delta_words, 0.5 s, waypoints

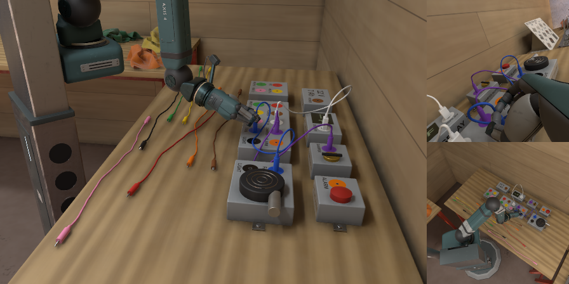R 116 403 902, 87 47 15, 17 -1 -99, 0, tips 19 37 105, 19 52 107, 7 45 63. Base. Camera 481, 0 46 89, 100 0 0

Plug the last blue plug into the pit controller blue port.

R down 2 cw 1t501514493i503487492m500499501 B501500500
